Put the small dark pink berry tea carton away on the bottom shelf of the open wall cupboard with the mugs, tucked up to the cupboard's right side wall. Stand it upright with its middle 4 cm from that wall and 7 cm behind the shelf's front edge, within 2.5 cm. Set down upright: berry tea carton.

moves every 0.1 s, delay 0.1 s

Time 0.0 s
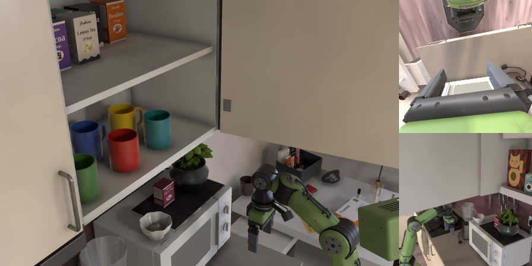C527 R544728513500600500445500416094e592695476

R501499500
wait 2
R500500501500502501500
R495501503501506503500
R490503506502510505500
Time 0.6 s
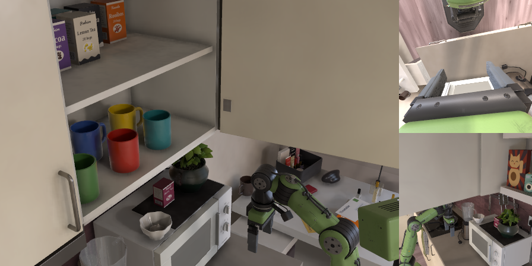C527 R544728513500600500444500417094e592695476

R485504509502514507500
R480505511502518510500
R475506514501522512500e500501506
R472505516501525514500e500502508
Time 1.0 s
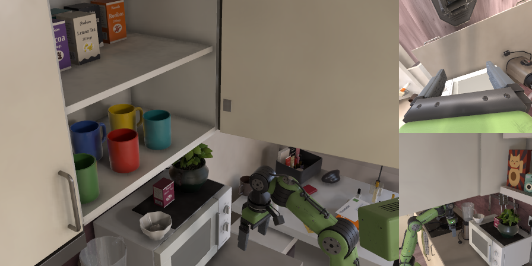C527 R537731517490599504429495430094e591695477

R469505519500529517500
R466504520498532520500
R464501522496534522500
R464499524493535524500
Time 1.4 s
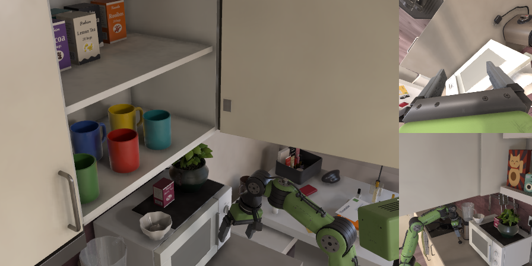C527 R523733524470595512409475466094e590696479

R464496525491536526500e499502506
R465493526489537528500
R466491524486536530500
R470488526484535532500
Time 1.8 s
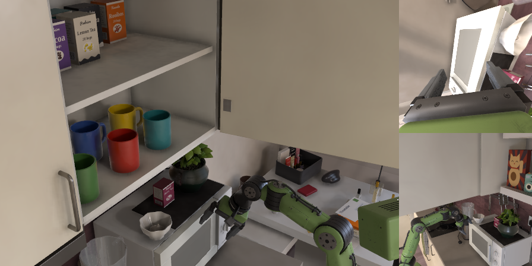C527 R507733535446581523421442519094e590697483

R473485526482532533500
R477483525481530534500e499503506
R481482523480527534500e498502504
R484481520480524534500
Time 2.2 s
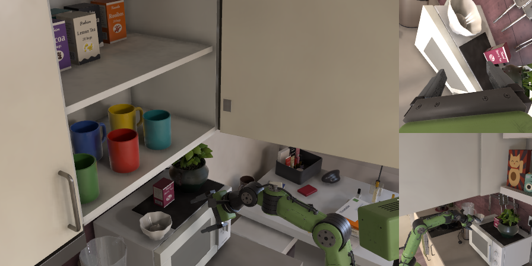C527 R495728547427558536475428565094e590698486

R489480520480521533500
R493481518481517531500
R496482517482514529500
R498483514484511527500
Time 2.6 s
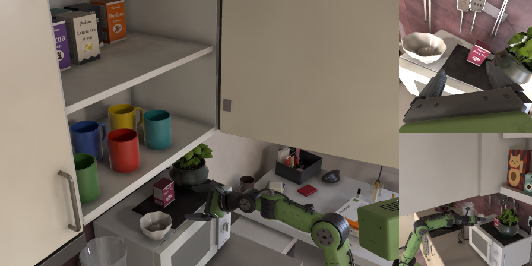C527 R489720555418533547529453583094e590699489

R500484511486509524500
R501487508489507520500
R502489506491505517500e498501501
R502491505493503513500
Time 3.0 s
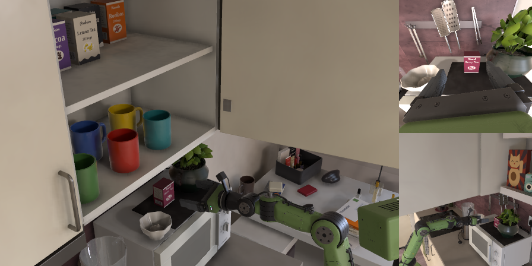C527 R488714560417514554552486584094e590700491

R502494503496502508500
R502497502498501504500
hold
hold
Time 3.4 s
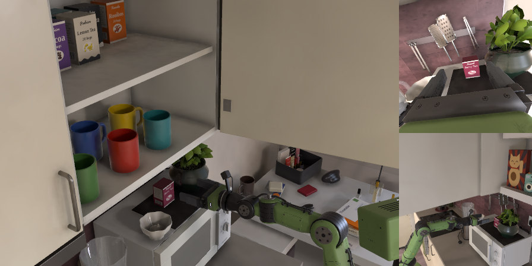C527 R488712562417507556556500583094e590700491

hold
hold
R502498499
R503497499
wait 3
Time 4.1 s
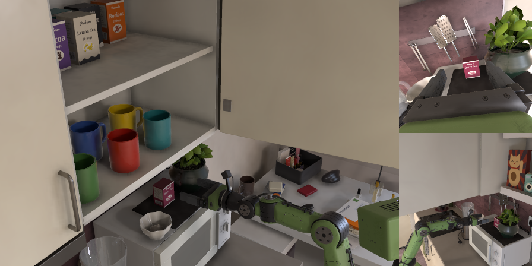C527 R489711562417507556556500583094e590700491

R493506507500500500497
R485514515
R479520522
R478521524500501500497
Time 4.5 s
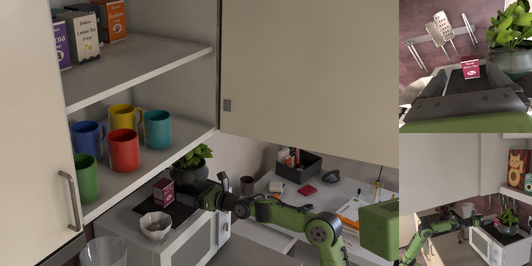C527 R484715566417507556556500583091e587703495

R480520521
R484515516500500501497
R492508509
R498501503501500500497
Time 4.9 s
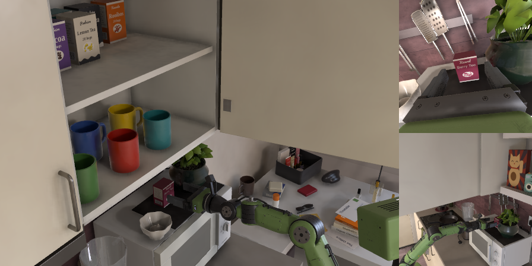C527 R475724575418507556556501583086e578712505

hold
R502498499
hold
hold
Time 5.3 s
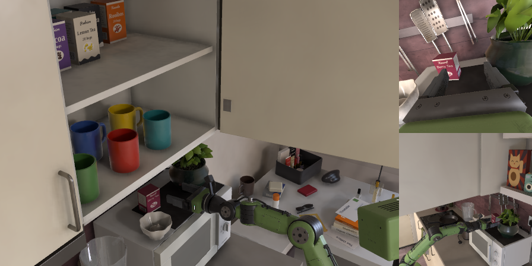C527 R475724575418507556556499583083e577713506

R494493493499501500500
R486487485498502499497
R480485478498503497500
R478486476498504497500e479504488
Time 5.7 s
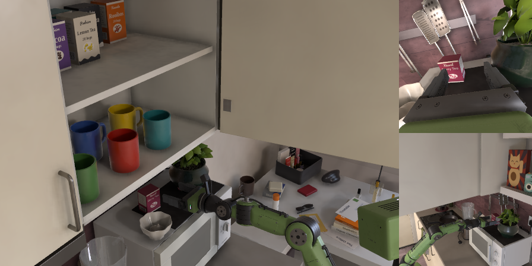C527 R471721572419509558558500582083e575713504

R479489478498504497500e478507491
R483493483498503498500
R491495490
hold
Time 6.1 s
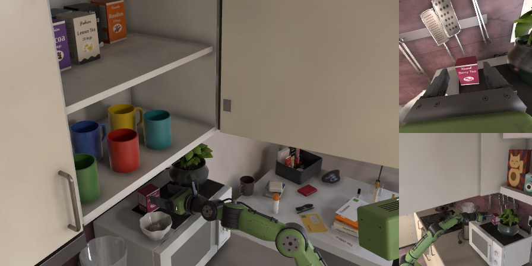C527 R462717563422514561561500579080e566715499

hold
hold
hold
hold
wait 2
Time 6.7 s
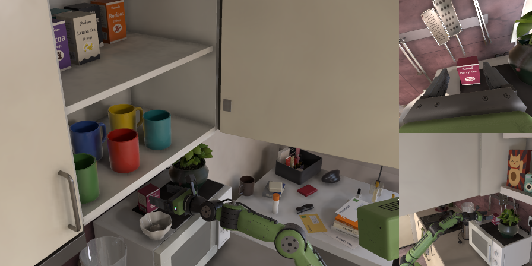C527 R462717563422514561562500579080e565715498

Re499497500
R501499499e500493501
R501499499e501491502
Re501490503
Re501488504
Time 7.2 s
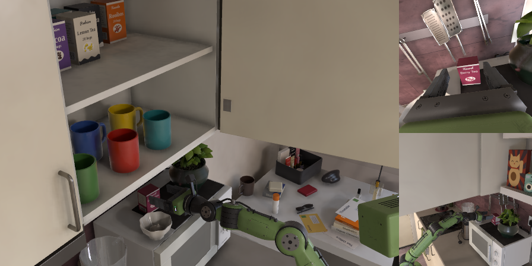C527 R462717563422514561562500579080e565712498

Re501487504
Re501486504
R502500500e500485504
Re500484505
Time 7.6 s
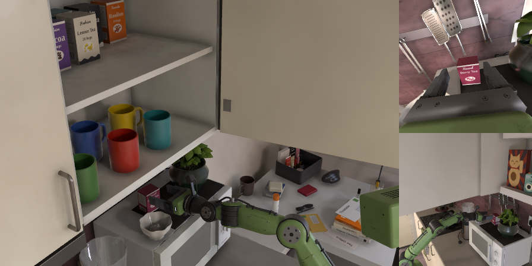C527 R462717563422514561562500579080e566707500

Re499484505
Re499484505
Re498485505
Re498486505
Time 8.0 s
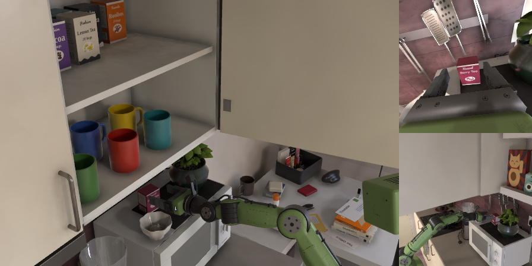C527 R462717563422514561562500579080e567699502

Re498487506
Re497487506
Re497486505
Re496486505
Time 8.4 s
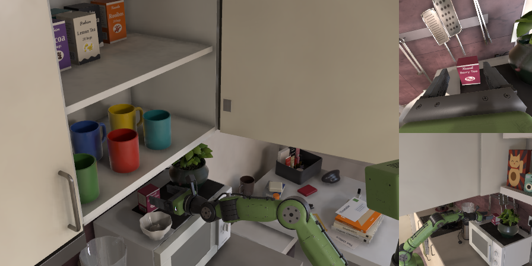C527 R462717563422514561562500579080e566693504

Re496487506
Re496487506
Re496488506
Re495488505
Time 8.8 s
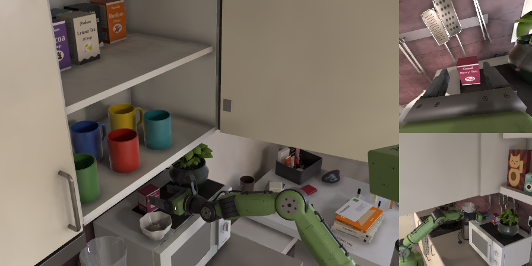C527 R462717563422514561562500579080e565686506

R502499500e495489505
Re496491505
Re497494504
Re497497503
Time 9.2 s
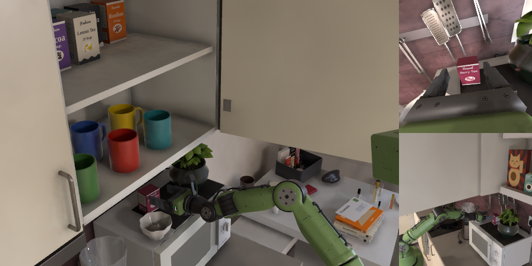C527 R462717563422514561562500579080e564681508

hold
R501497500e498498501
Re499499500
hold
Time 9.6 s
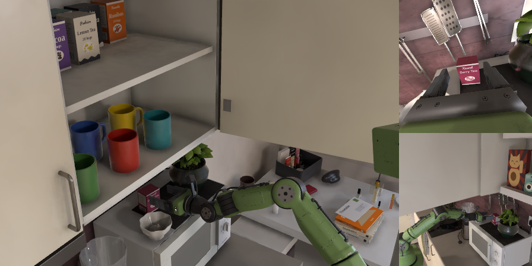C527 R462718563422514561562500579080e563680509

hold
hold
hold
hold
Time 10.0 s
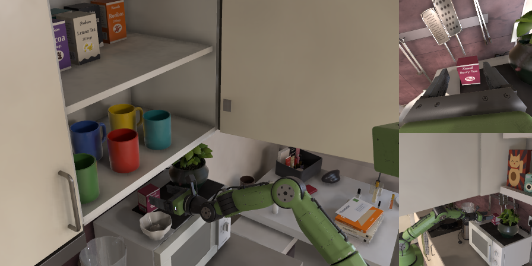C527 R462717563422514561562500579080e563679509

R494500507500502500500e493512505
R485503516501504499500e485524507
R481506520
R481505519500501500500
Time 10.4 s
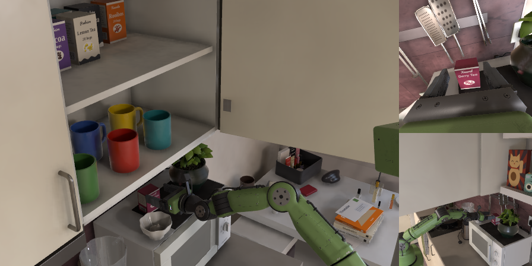C527 R457718567424514564564499577080e560684510

R483502516
R487500513
R490500509
R493500506
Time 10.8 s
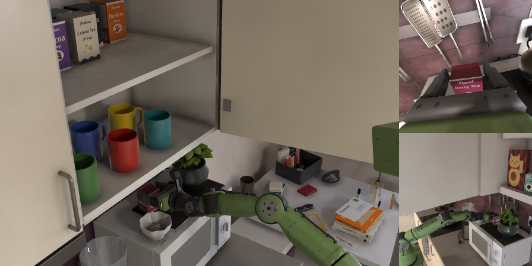C527 R450720574425514564565499576080e552695511

R497499504
hold
hold
R503498499500501500497
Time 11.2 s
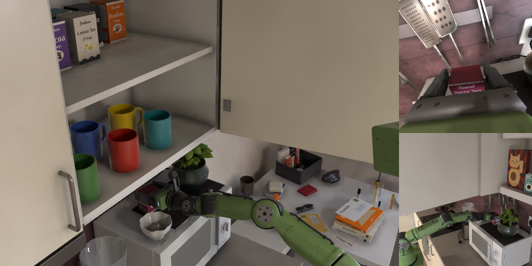C527 R448721576424514564564499576080e550700510

hold
hold
hold
hold
